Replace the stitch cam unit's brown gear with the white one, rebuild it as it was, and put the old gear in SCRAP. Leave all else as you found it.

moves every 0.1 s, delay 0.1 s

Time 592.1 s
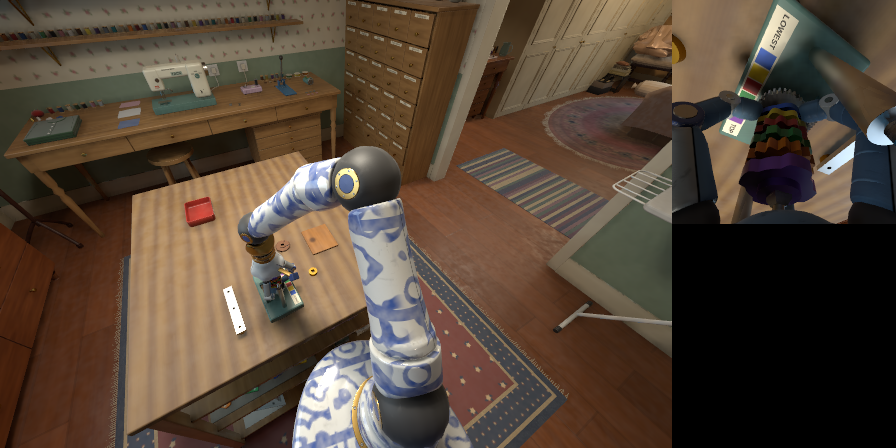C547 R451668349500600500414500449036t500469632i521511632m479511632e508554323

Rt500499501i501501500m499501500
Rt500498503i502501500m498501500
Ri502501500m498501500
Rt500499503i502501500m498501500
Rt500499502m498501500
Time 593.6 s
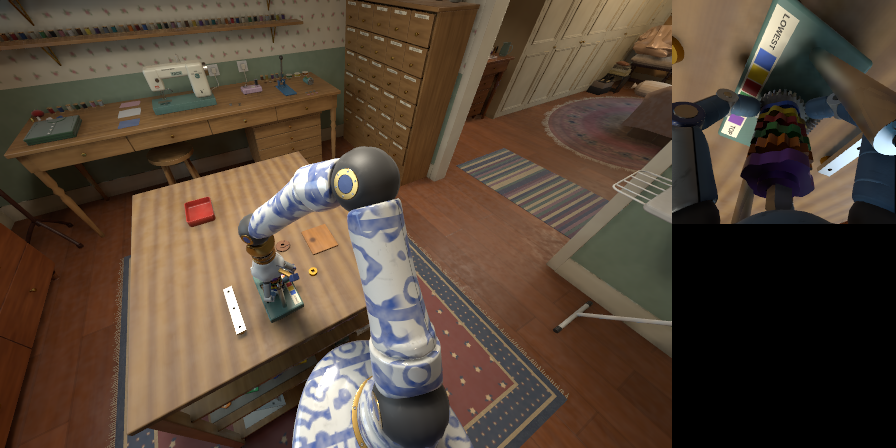C547 R451668349500600501414500449049t500467634i528516634m472516633e508554323

Rt500500499
Rt500499500
hold
Rt500500501
Rt500501500
hold
R500501500
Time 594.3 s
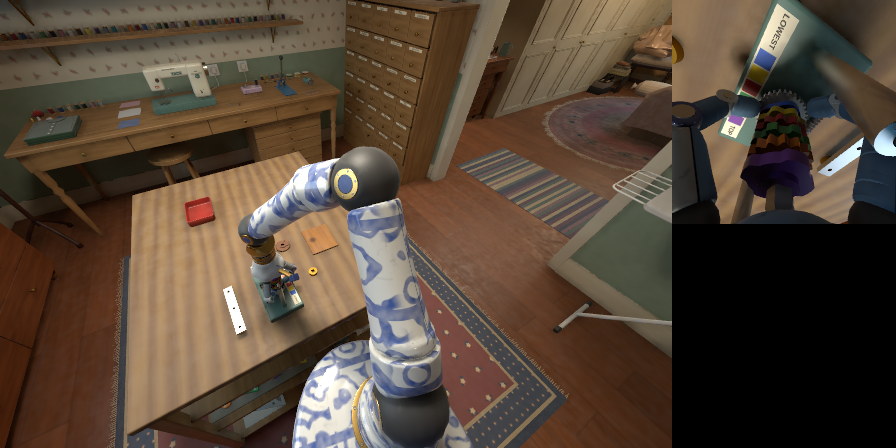C547 R451668349500600501414500449050t500467634i528516634m472516633e508554323

R500495500
R500486500
R500474500
R500464500
R500456500
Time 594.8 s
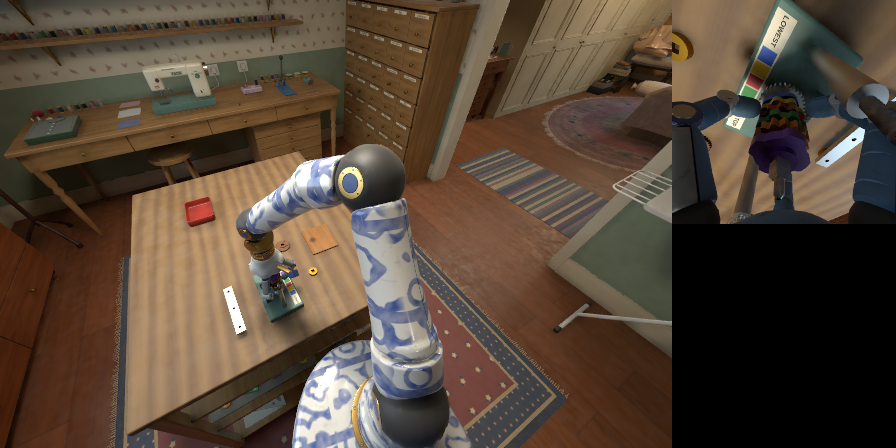C547 R451662349500600501414500449049t500467634i529516634m472516633e510552320

R500451500t500502499i498499499m503499500
R501449501t500505499i496498499m504498500e513486481
R505453504m504498499
R519467514m503498499
R532482523i498499499
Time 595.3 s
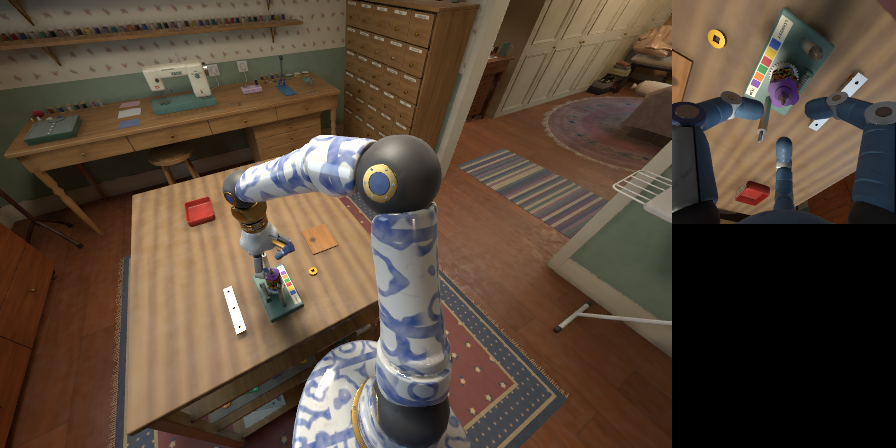C547 R452637350500600501414500449043t500471633i526515633m475515633e516543310

R541495528t500502499
R543501530t500501500
R541507528
R537515525
R524531516
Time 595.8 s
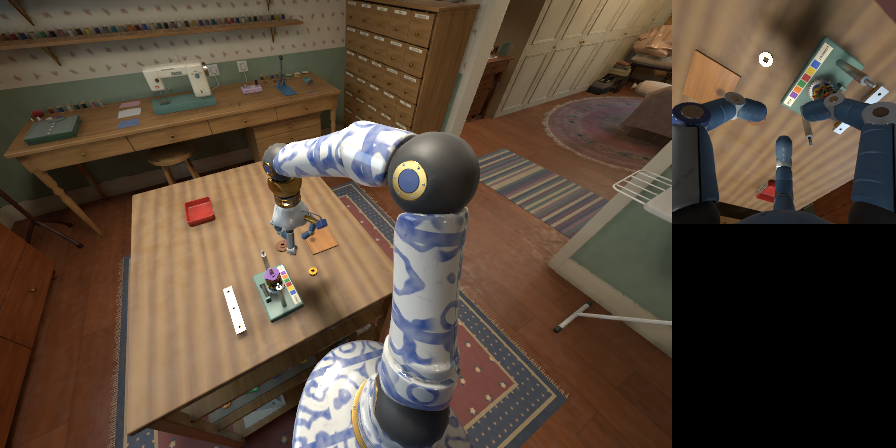C547 R471633363499600501414500449039t500473633i524514632m476514632e525542308

R510545507500501500500
R501553501
R500552500
R500548499
R500543499
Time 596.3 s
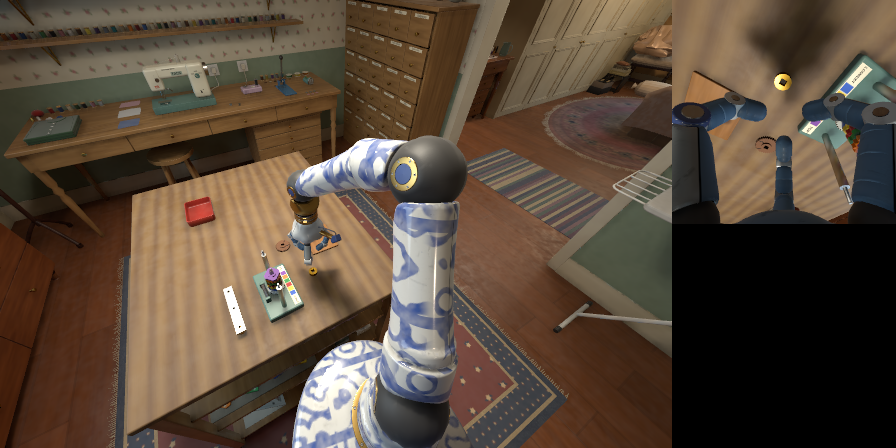C547 R478654368499600500414499450039t500473633i524514632m476514632e526549319

R499532500
R500522500
R500511500
R500504499
R500501500
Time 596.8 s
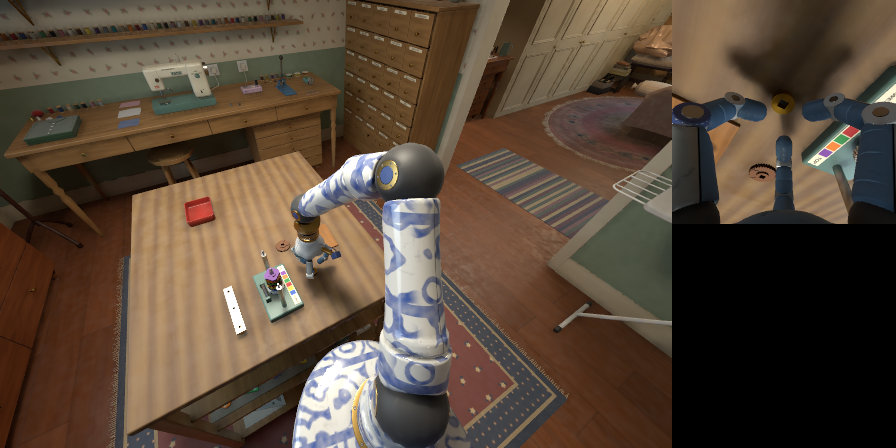C547 R478669367499600500413500450039t500473633i524514632m476514632e524555326

hold
hold
hold
R500506500
R500512500
R500518500
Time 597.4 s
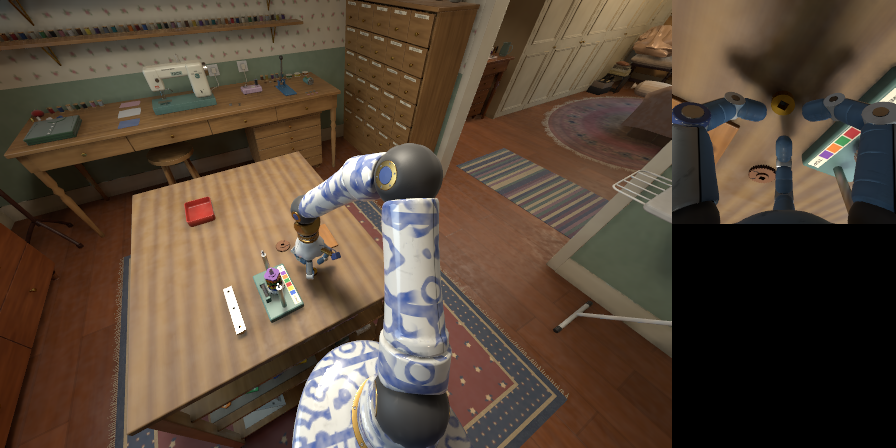C547 R478671368499600500413500450039t500473633i524514632m476514632e524555326

R501520500
R501517501
R501512500
R499506500
hold
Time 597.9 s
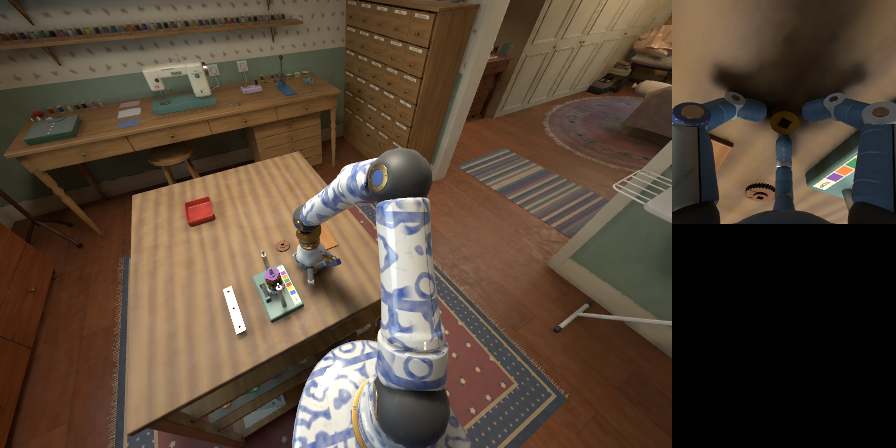C547 R478678368499600500413500450039t500473633i524514632m476514632e522559330

R500502500
Rt500502500i498499500m502499500
Rt500505500i496498500m504498500
Rm504498500
Ri496498500m504498500
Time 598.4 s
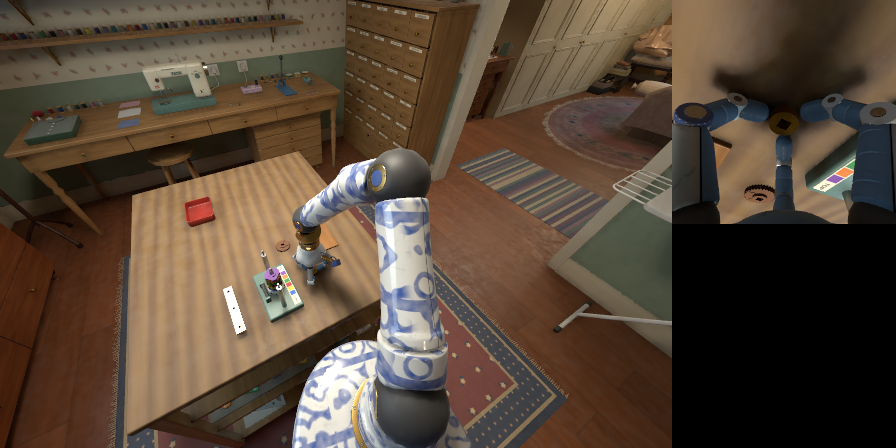C547 R478679368499600500413500450032t500477633i521512632m479512632e522559330

Rt500503500i496498500m504497500
Ri496498500m504497500
Rt500503499i496498500m504497500
Rt500499499i500499500m501500500
Rt500501498i497498498m503499498
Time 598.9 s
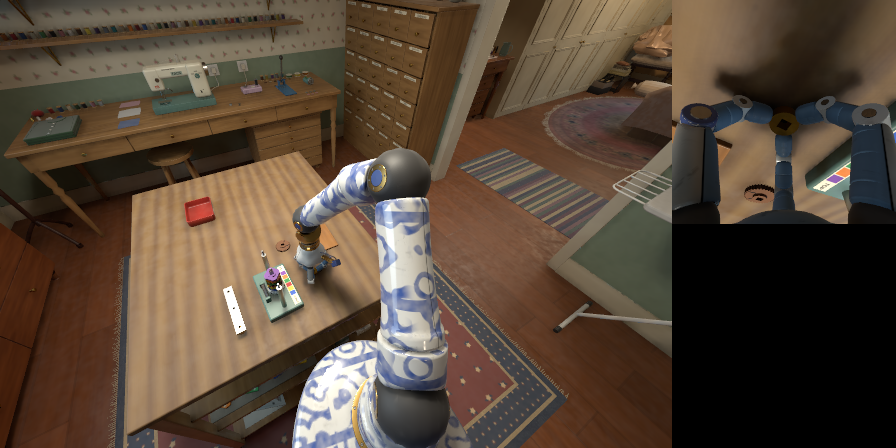C547 R478679368499600500413500450025t500479633i518511633m483509633e522559330

Rt500504497i494496496m506497496
Rt500506497i492496495m508496495
hold
hold
R500497500i493496496m506496496
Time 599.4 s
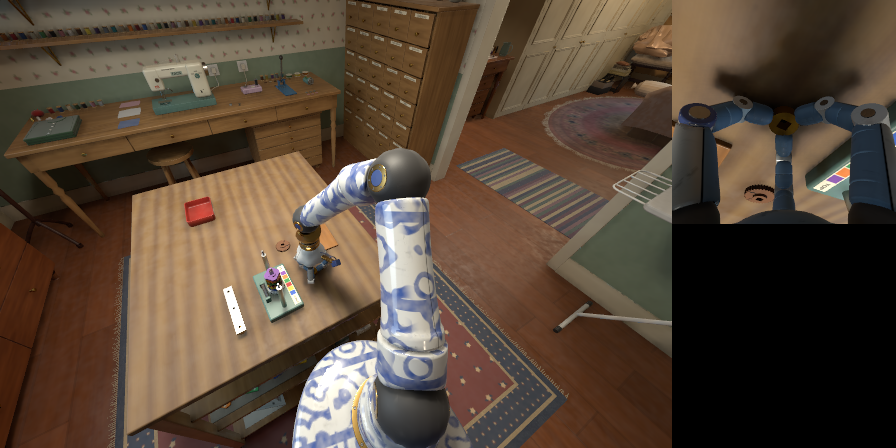C547 R478679368499600500413500450023t500480632i517510632m484509632e522559330

R500494500
R500491500
R500488500
R500482500
R500477500
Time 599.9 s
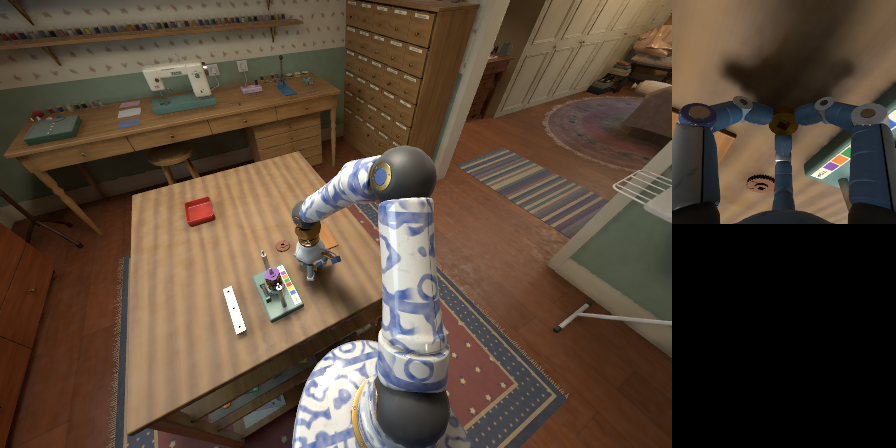C547 R478674368499600500413500450023t500480632i517510632m484509632e523557328

R500470500e509487486
R500465500
R500462500
R500460500
R499459500
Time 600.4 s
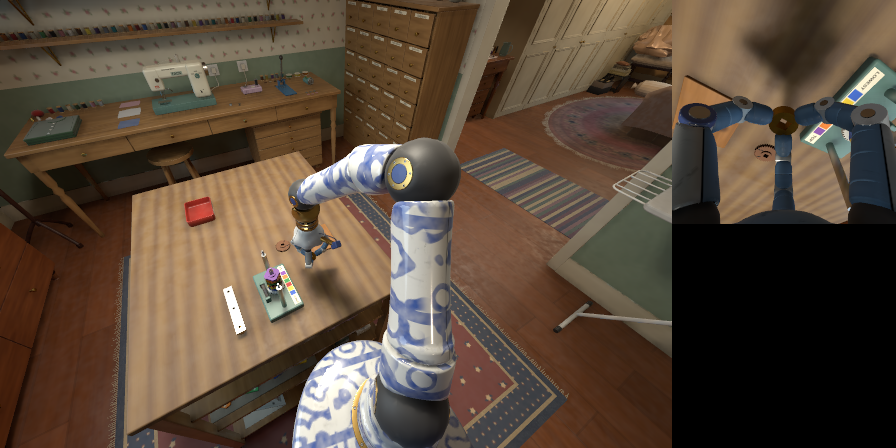C547 R478653368499600501413500450023t500480632i517510632m484509632e527548318

R497461498t500504498i494495496m507497496
R487472490
R475486482
R467496478
R465500476
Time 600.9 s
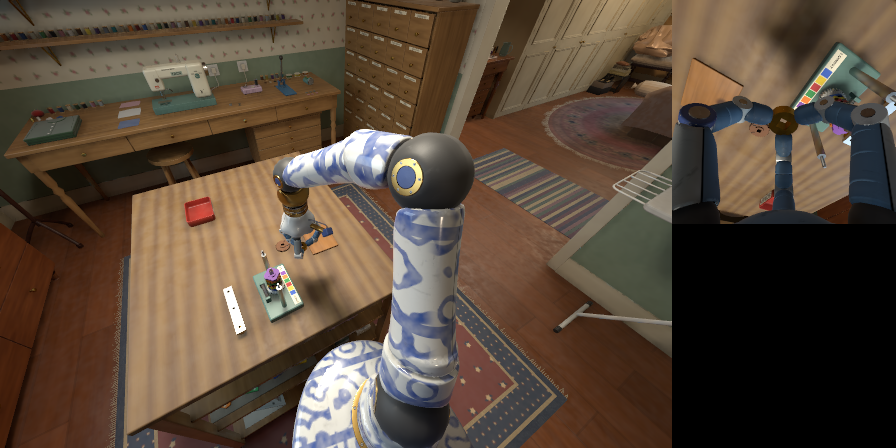C547 R469641361499600501413500450023t500480632i517510632m484509632e523544311

R467501477
R470501478
R475501482
R479501485
R485501490500501500500
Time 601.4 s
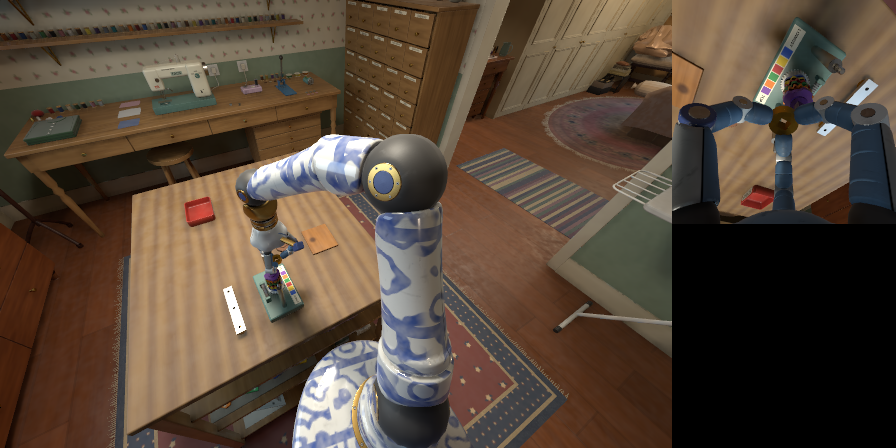C547 R455641352500600500413500450023t500480632i517510632m484509632e517544311

R490501493
R495501496
hold
hold
hold
R501508500
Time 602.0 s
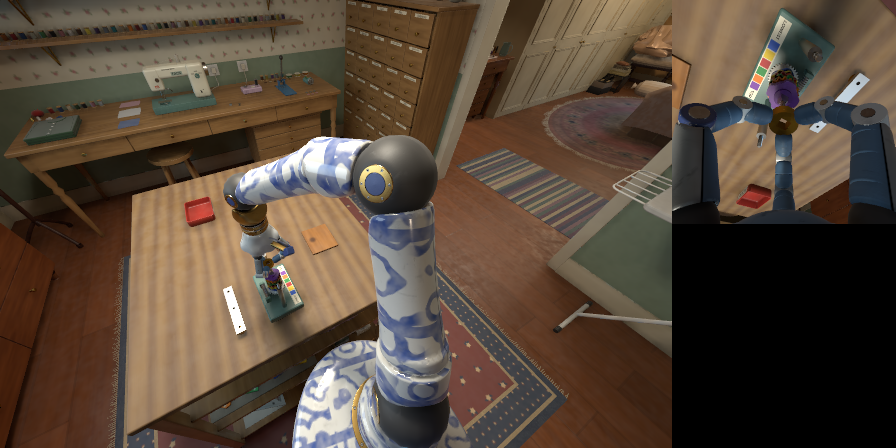C547 R451641349500600500413500451023t500479632i517510632m484509632e515544311

R501515501
R500518501
R500517501
R501516500
R501515499t500503499i495496497m505497497
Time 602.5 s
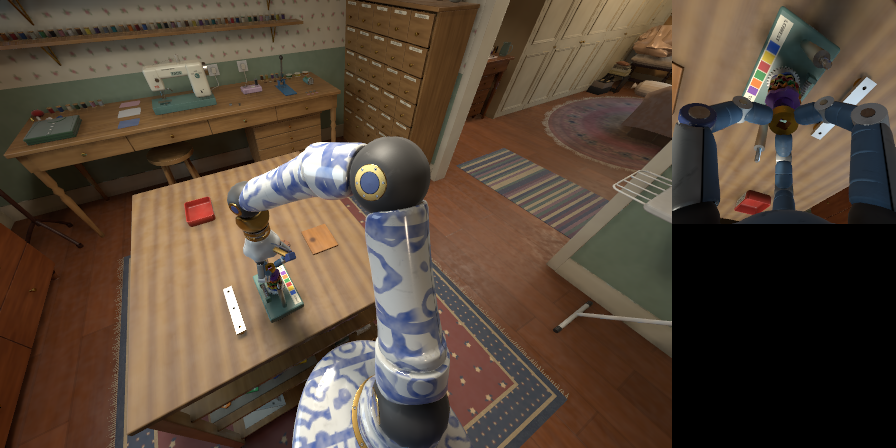C547 R451647349500600500413500451023t500479632i517510632m484509632e514546313

R500510499t500501500i498499499m502499499
Rt500499500i501500500m499500500
Ri501501500m499501500
Rt500498499i502501500m498501500
Rt500498500i502501500m498501500
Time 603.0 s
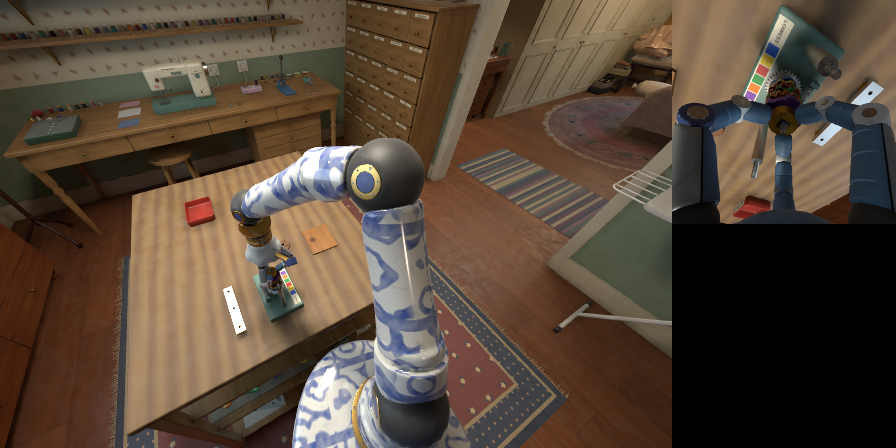C547 R452651349500600500413500451026t500478633i518510632m483509632e513547315

Rt500495500i504503500m495503500
Rm495503500
Ri503502500
Rt500499500
hold
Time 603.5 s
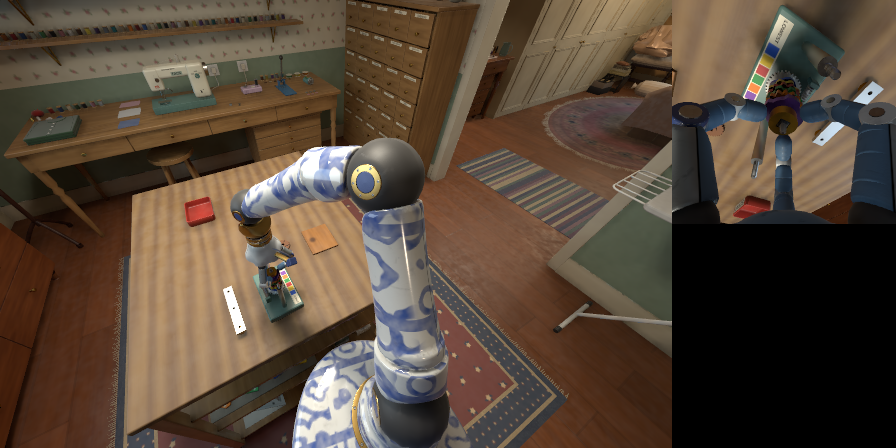C547 R452651349500600500413500451036t500473632i522513632m477512632e513547315

hold
hold
R500495501
R500487501
R500478500
R500473499
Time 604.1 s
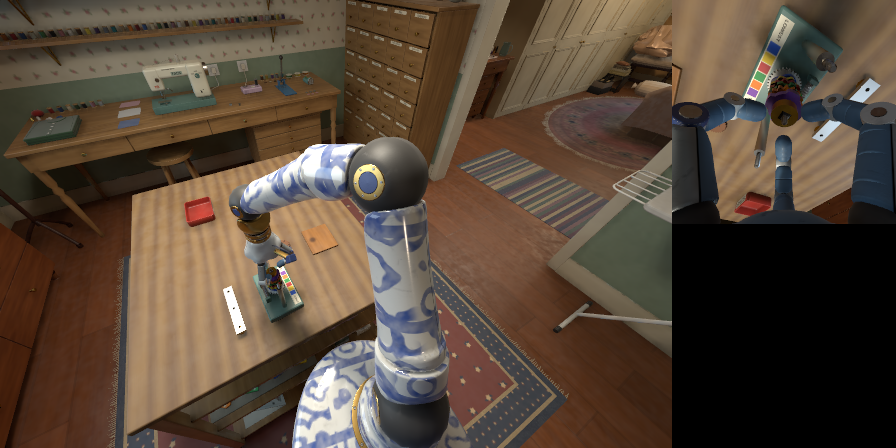C547 R452647349500600501413500451038t500473632i523513632m477513632e513546314

R500475500500501500500
R500483500
R500492500
hold
hold
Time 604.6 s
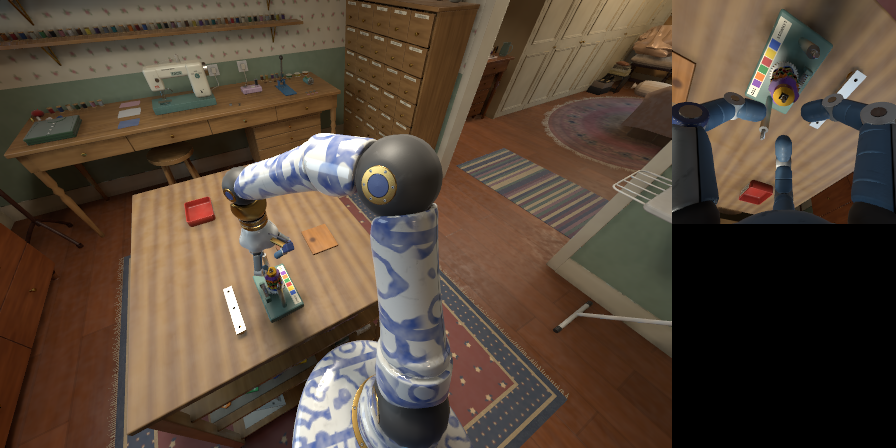C547 R452637349499600501413500451038t500473632i523513632m477513632e515543309

hold
Rt500498502i502501502m498502502
Rt500487510i512507510m488507510
Rt500471515i530517516m471517516
Rt500458513i539523513m461523513
Rt500459505i536521505m465521505
Rt500472499i522513498m478513498
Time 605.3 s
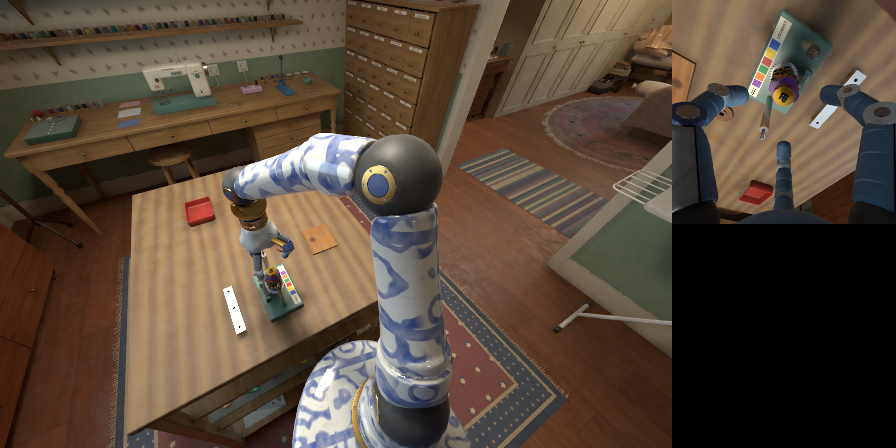C547 R452637349500600501413500451095t500446648i549528648m451528648e515543309

hold
hold
hold
R494501496t500508500i495497500m505497500
R487501493t500513500i490494500m510494500
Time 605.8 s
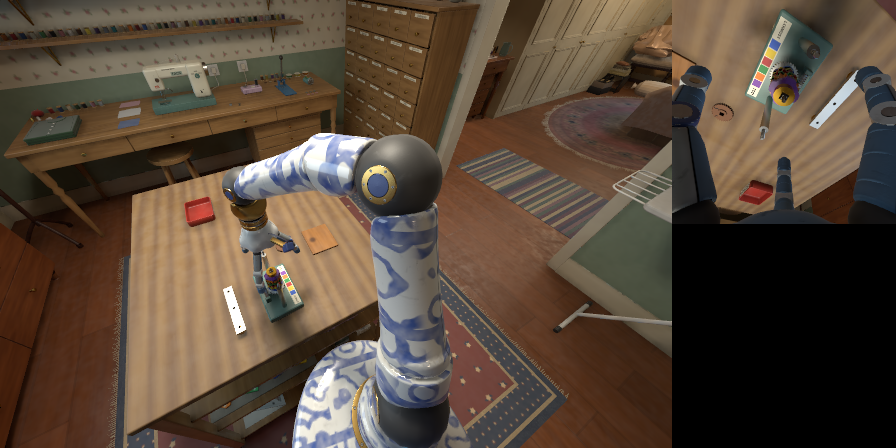C547 R452637349500600501413500451142t500418647i570541646m430541646e515543309

R482501490t500512500i489494500m510494500e493504505
R481501490t500509500i490494500m510494500
R481501490500499500500t500506500i490494500m510494500
R480501489t500505500i490494500m510494500
R480501489t500505500i490494500m510494500
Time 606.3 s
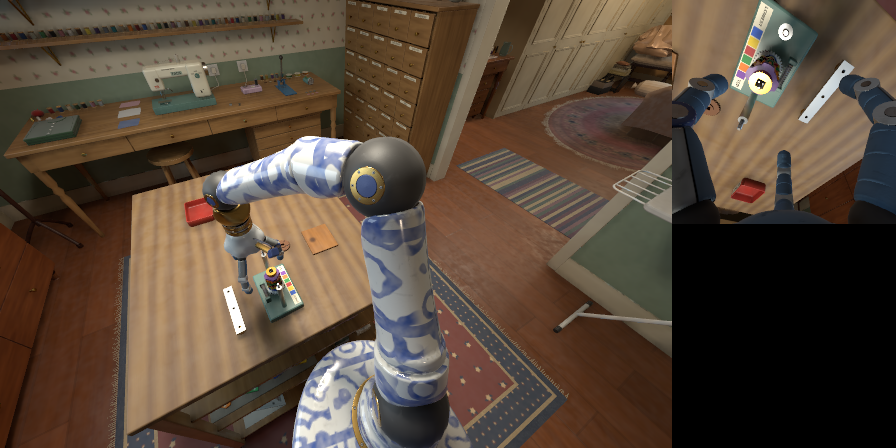C547 R442637344500600500413500451111t500435647i554531647m446531647e510546311

R480501489t500506500i490494500m510494500
R481501489t500507500i490494500m510494500
R480501489t500508500i490494500m510494500
R480502489t500509500i490494500m510494500
R481504490t500509500i490494500m510494500
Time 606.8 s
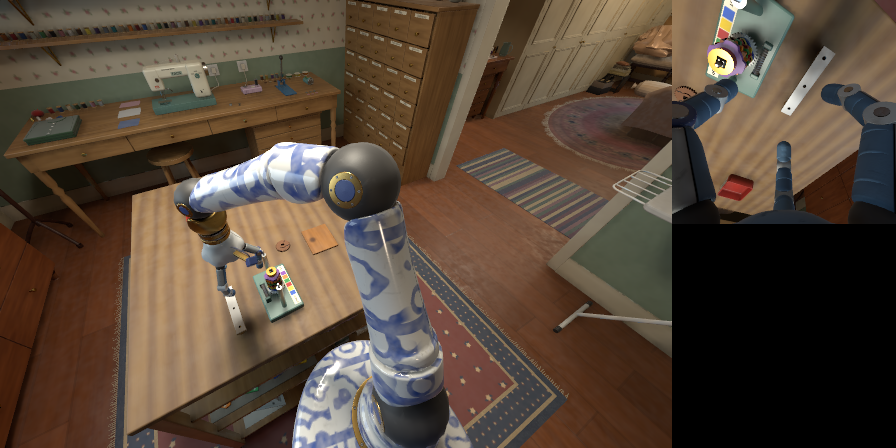C547 R432637339500600500413500451085t500443647i541524647m459524647e504548312

R482508490t500509500i496498500m504498500
R483511490t500510500i495497500m505497500
R486515491t500512500
R489518494t500502499i496498499m504498499
R493521497500499501500t500505499i492495498m508495498
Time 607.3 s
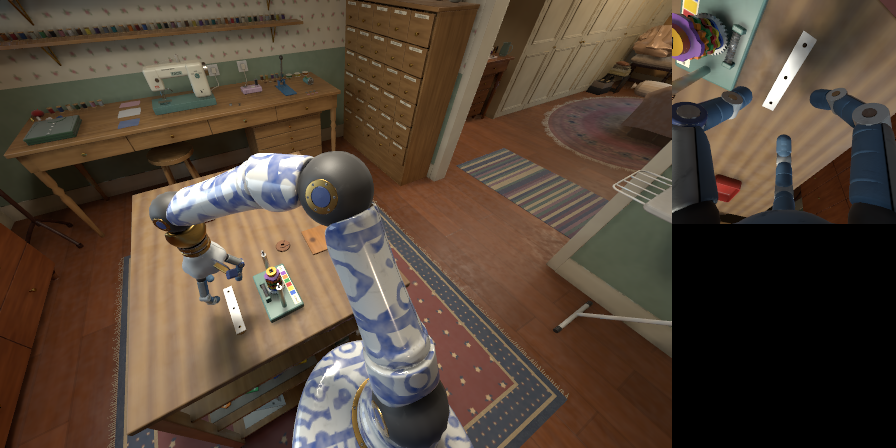C547 R423641333500600500413500451061t500458647i532518647m468518647e497551314

R495523498t500504500i499500500m501500500
R498524498t500506499i497498499m503498499
R500523499t500501500i504502501m497502501
R500523500t500501500
R500523500i503502501m497502501
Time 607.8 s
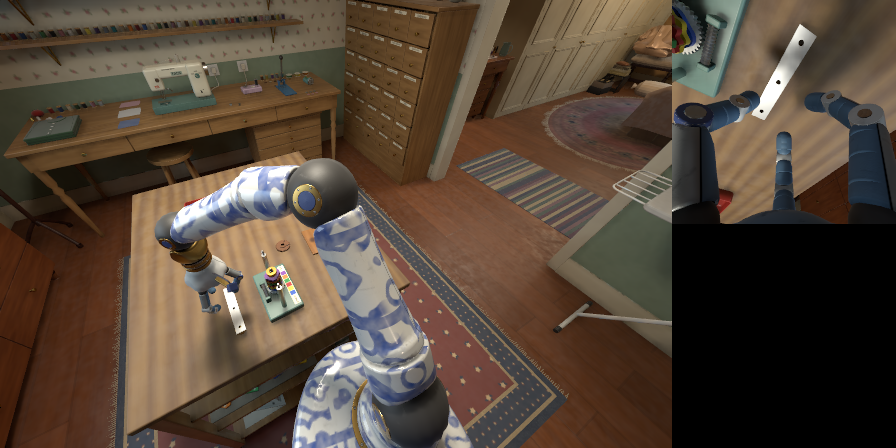C547 R421653332499600500413500450050t500464646i528516646m472516646e493555317

R500521500
R501518500
R500511500
hold
hold
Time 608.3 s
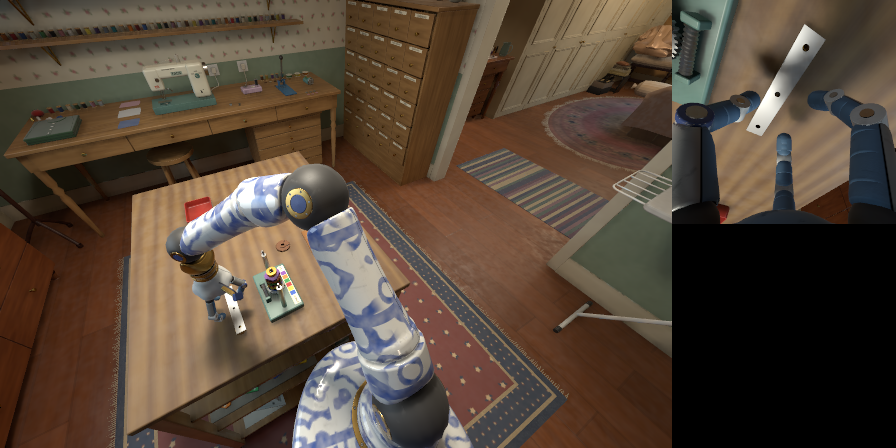C547 R421662332499600500413499450055t500465646i531518647m470518647e490559319

hold
R501501500
R501502500
R501507500
R500512500
R500518500
R500521500
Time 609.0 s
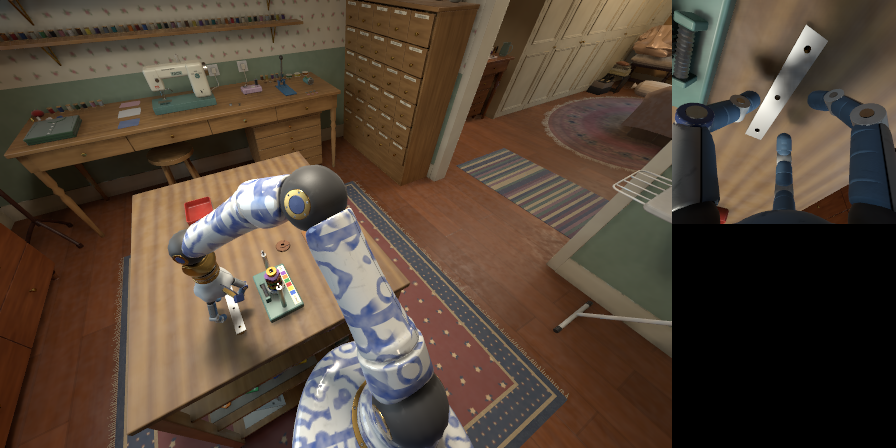C547 R421665332499600500413499450055t500465646i531518647m470518647e489560320

R501520500
R500516500
R500509500
R500504500
hold
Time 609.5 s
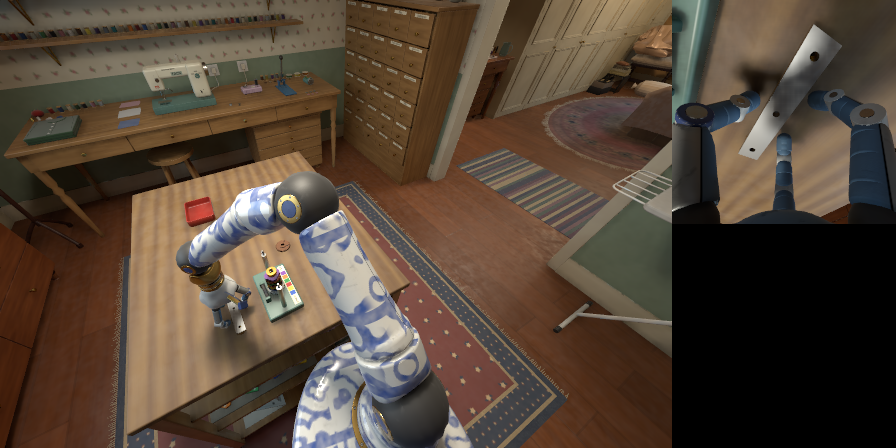C547 R421673332499600500413499450055t500465646i531518647m470518647e487564321

Rt500505500i496497500m504497500
hold
Rt500505500i496497500m504497500
Rt500505500i496498500m505498500
Rt500505500i496498500m505498500
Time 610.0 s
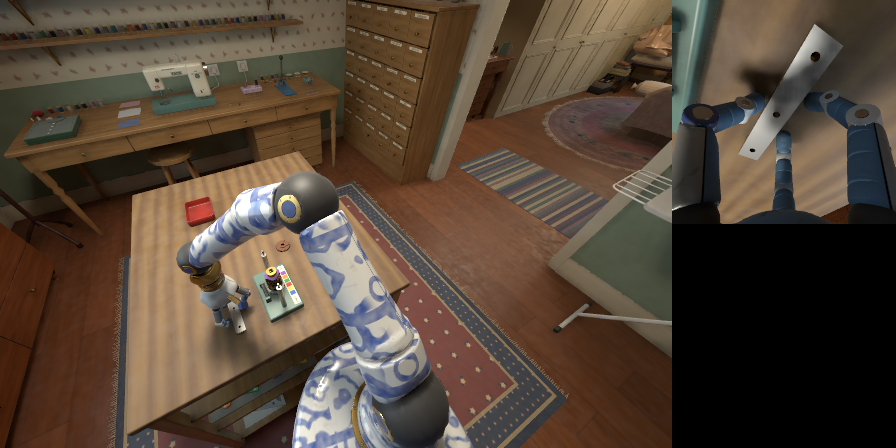C547 R421673332499600500413499450044t500471646i526515647m474515647e487564322

Rt500505500i496498500m505498500
Rt500505500i496498500m504497500
Rt500499500i498499500m504497500
Rt500499500i501500500m505497500
Rt500504498i497497498m503497498
Rt500510497i492495496m507495496
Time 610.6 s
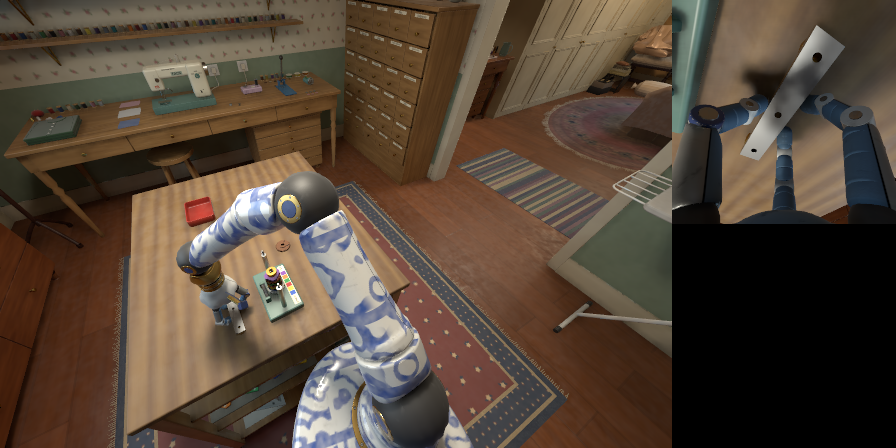C547 R421673332499600500413499450036t500472647i523513647m480512647e487564322

Rt500513496i487492495m510493495
Rt500512496i489493496m509493495
Ri494493497m507492496
Ri495494497m506493496
hold
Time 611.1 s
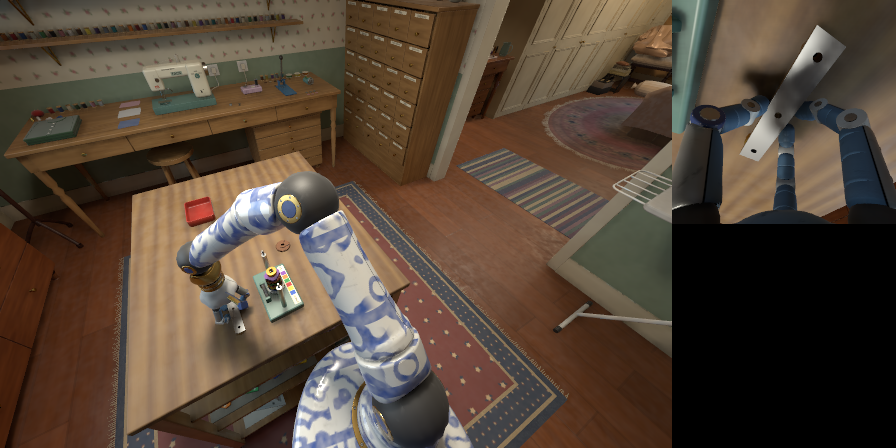C547 R421673332499600500413499450026t500475647i515512644m485512644e487564322

hold
hold
R500497500
R500492500
R500486500
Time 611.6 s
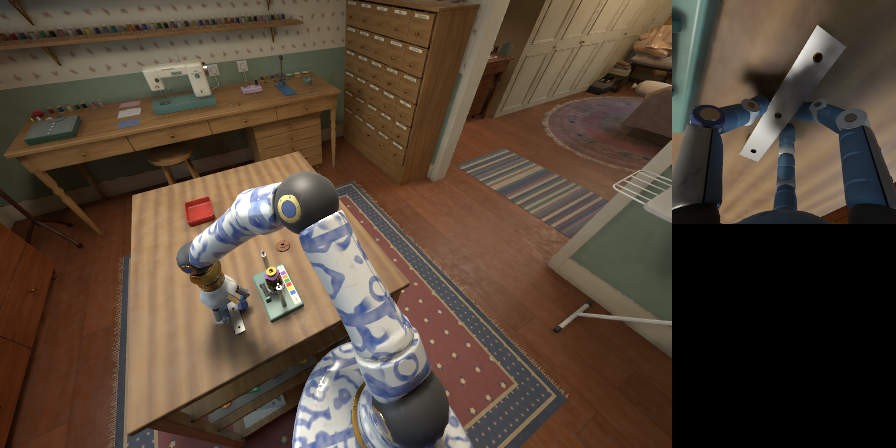C547 R421672333499600500413499450025t500475647i514512644m486512644e487563321

R500482499i496493498m503493498
R500475500
R500471500
R500466500
R501464500e512487493
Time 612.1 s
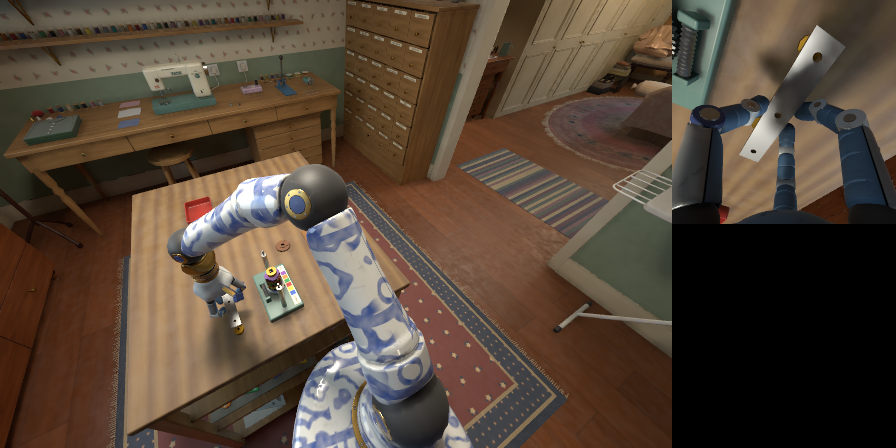C547 R421661332499600500413499450025t500475647i514512644m486512644e490558318

R503462501
R507463504
R514468508
R521474512500501499500i497492497
R529483515
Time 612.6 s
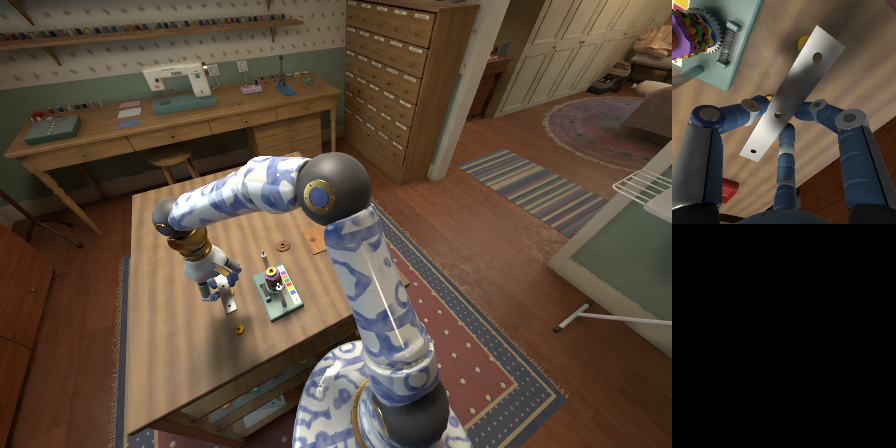C547 R424642334499600500414499450025t500475647i514512644m486512644e498551314

R532491516
R532497517i496494497m505493497
R528500516
R524501513
R520501510
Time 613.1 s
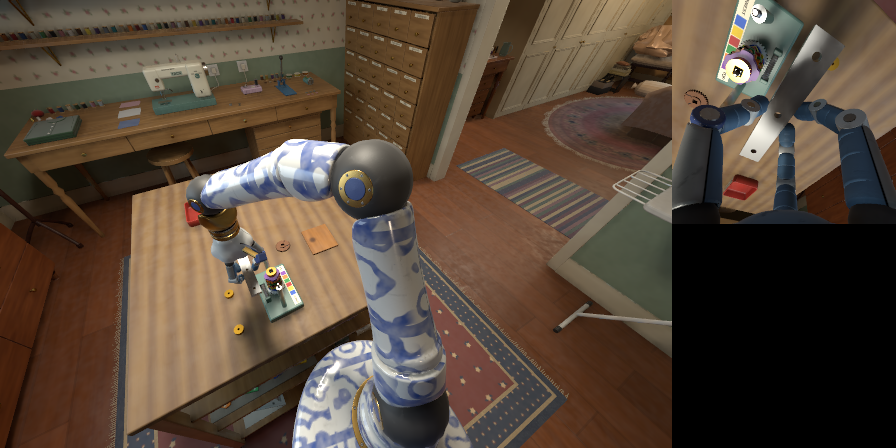C547 R441637343499600501413500451025t500475647i514512644m487512644e510545310

R515501508
R510501506
hold
hold
R500501500
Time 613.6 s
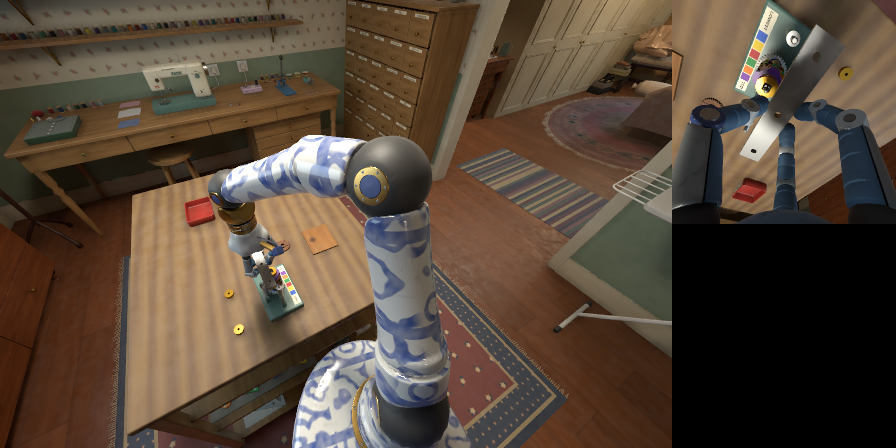C547 R446637346500600501413500451025t500475647i513512644m487512644e513544310

hold
R501501500
R504504502500500499500
R507507504500500498500
R508508506501500497500
R508508505
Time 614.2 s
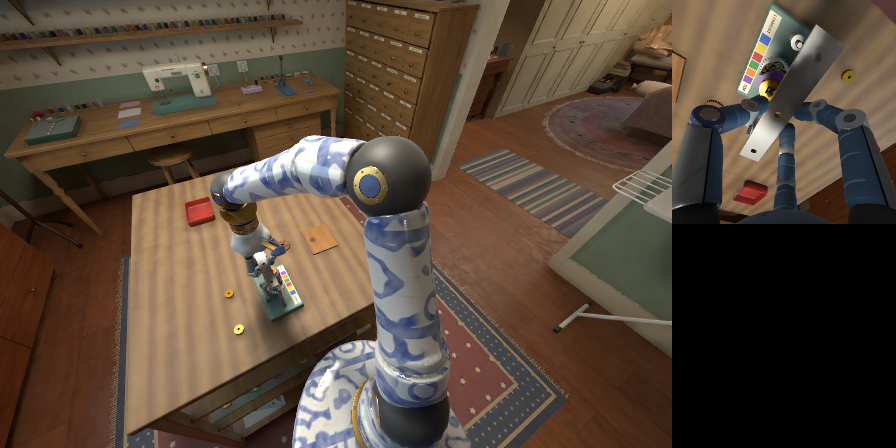C547 R448638347501600501413501451025t500475647i513512644m487512644e513544310

R505508503501499498500
R503509501
R500509500500500500500
R500510500
R500511500
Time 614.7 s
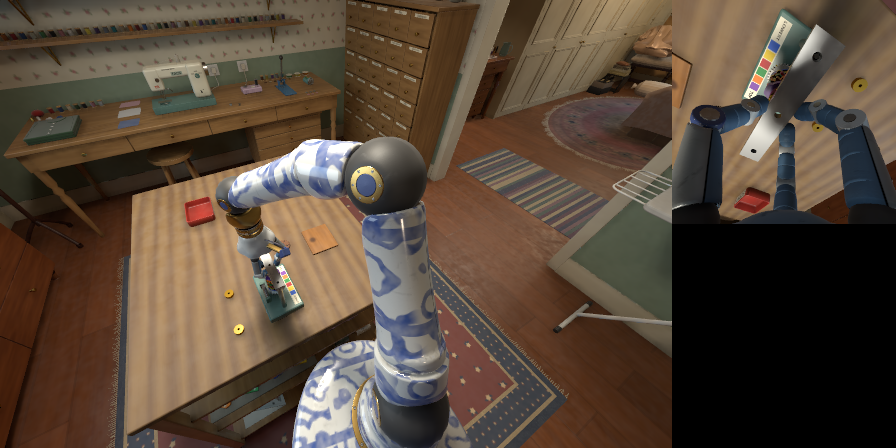C547 R450643348503600502413504450025t500475647i513512644m487512644e512546312

R500511500
R500507499
R500503499
hold
hold
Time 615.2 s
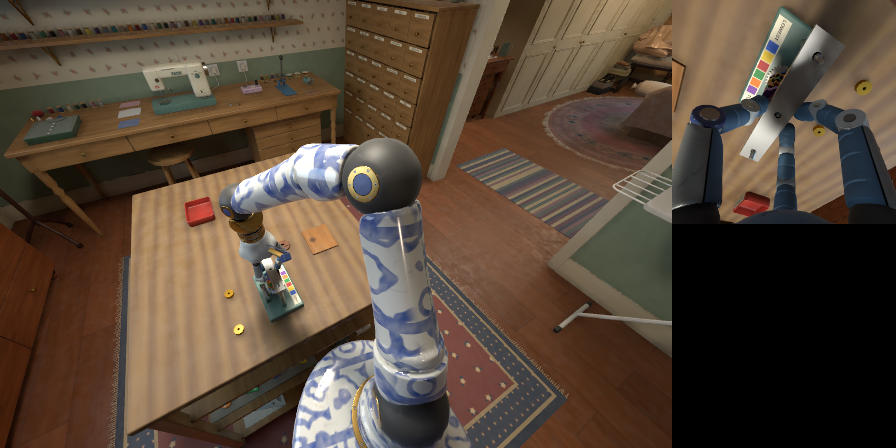C547 R450646348503600502413504450024t500475647i513512644m487512644e511546313

R500501500t500509496i498495498m502495498
Rt500503498i505499500m495499500
Rt500495499i512503502m488503502
Rt500493500i514505503m485505503
Rt500493500i514505502m486505502
Ri508503501m492503501
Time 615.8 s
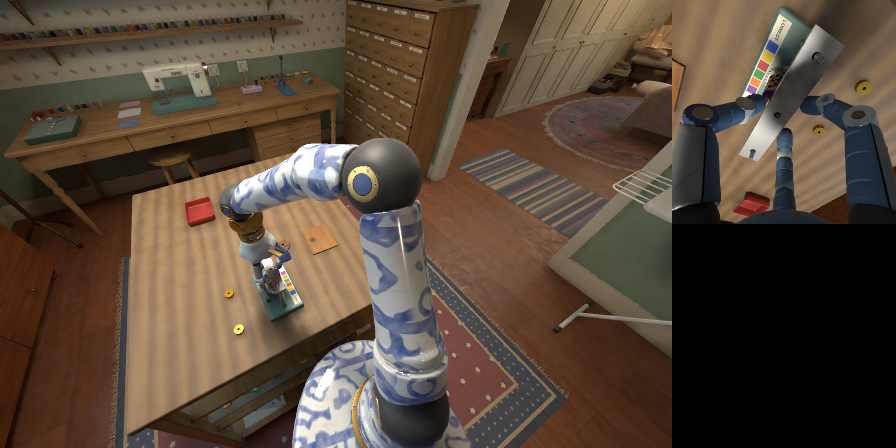C547 R450646348503600502413504450043t500469646i524515646m476515646e511546313

Rt500499500i503501500m497501500
hold
R500499500i499500500m501500500
R500495500500500501500
R500489500499500502500
R500484500499500502500
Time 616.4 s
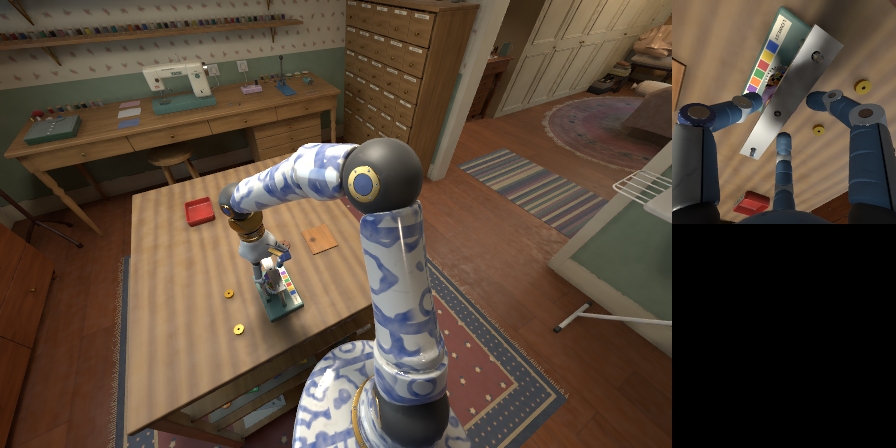C547 R450644348502600502413503450051t500467646i529517646m471517647e513546312

R501484501499500502500
R501487500
R500492500500500501500
R500497500
hold
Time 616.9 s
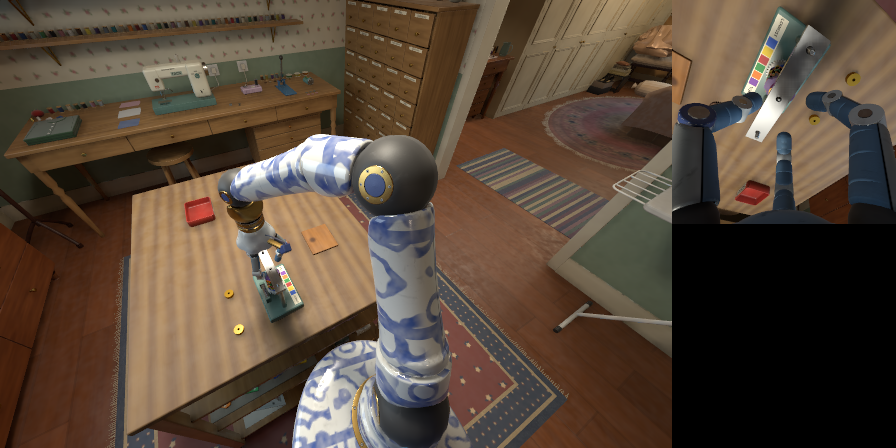C547 R450637348500600501413500450050t500467646i529517646m471517647e514544309

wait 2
R500501500t500498501i502501501m498501501
Rt500486504i512507504m488507504
Rt500468504i527515504m473516504
Rt500461501i536521500m464521500
Rt500466496i531518496m469518496
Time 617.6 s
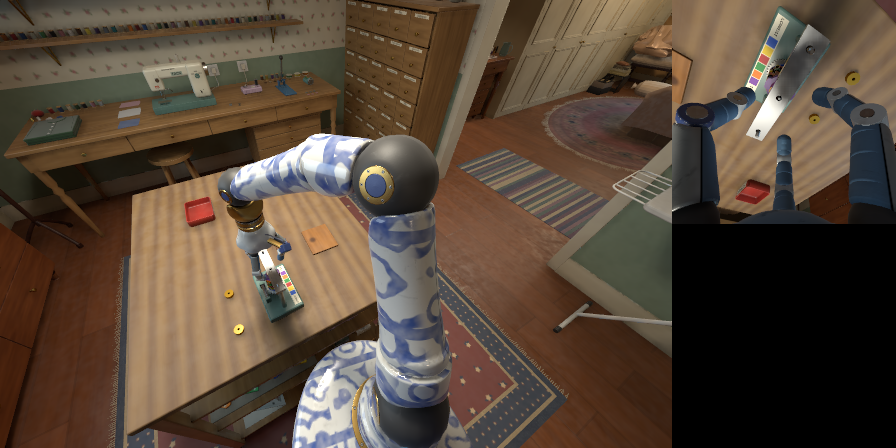C547 R450637348500600501413500450077t500453650i540523650m460523650e514544309

Rt500480496
hold
hold
hold
hold
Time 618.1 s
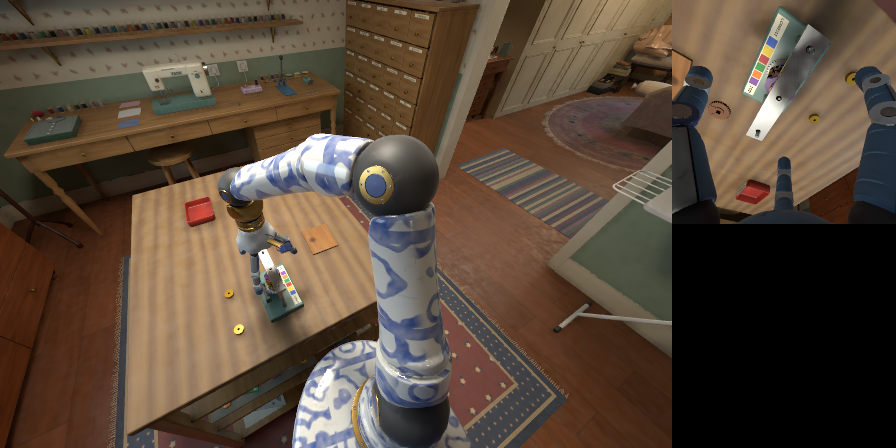C547 R450637348500600501413500450142t500418647i570541646m430541647e514544309

R496501494500495500500t500510500i495497500m505497500
R492501488500490500500t500512500i490494500m509494500
R488501483500487500500t500511499i489494500m510494500e499500500
R487501481500485500500t500507500i490494500m509494500
R487501481499484500500t500506500i490494500m509495500
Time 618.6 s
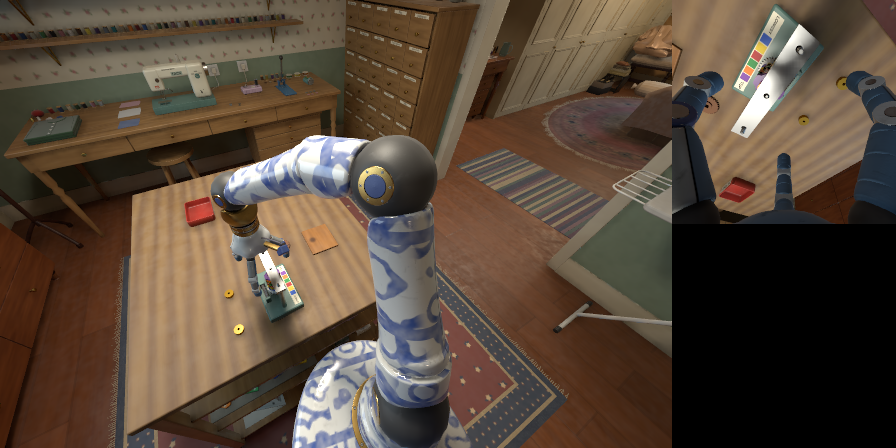C547 R447637344500600501420500440126t500430647i561536647m438536647e514544309

R487501481499484500500t500505500i490494500m510495500
R486502480500484500500t500505500i490494500m510495500
R487504480500483500500t500506500i490494500m510495500
R487506481500482500500t500507500i490494500m510494500
R487507482500482501500t500508500i490494498m510494500
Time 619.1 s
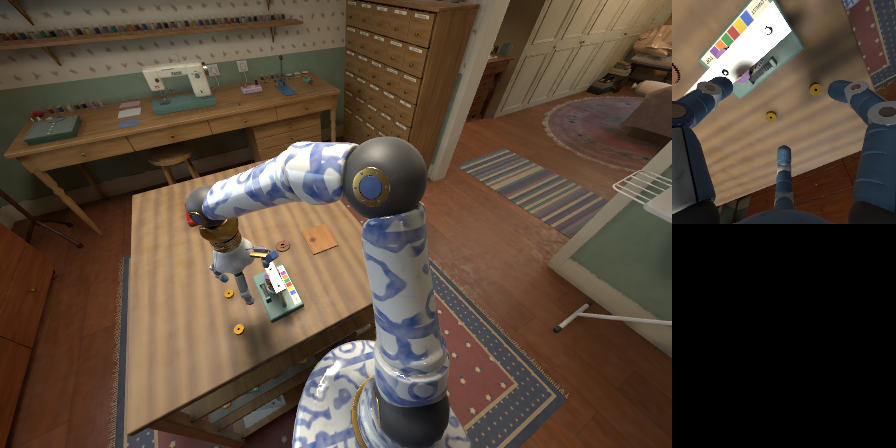C547 R439638333500600501444501417096t500439647i546526647m453528647e510545310

R487510482500480501500t500509500i490494494m510494496
R489512483500479500500t500509500i490494491m510494492
R490515485499479500500t500509500i489494488m510494488
R491518487499479500500t500509497i490494491m510494489
R493520489500479500500t500511492i497498495m509495493
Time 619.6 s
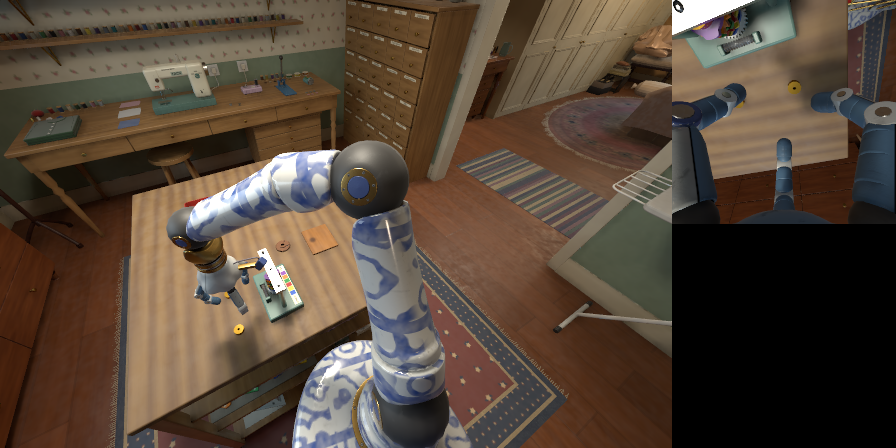C547 R433644324500600500478500403061t500453647i529517636m470518637e506548314

R494522491500479500500t500512488i497499498m503498497
R496523493500480500500t500512489i497499500m503498499
R497524496500481500500t500511493
R498524497500482500500t500503502i497498499m504498499
R499524498500484501500t500495504i499499500m501499500
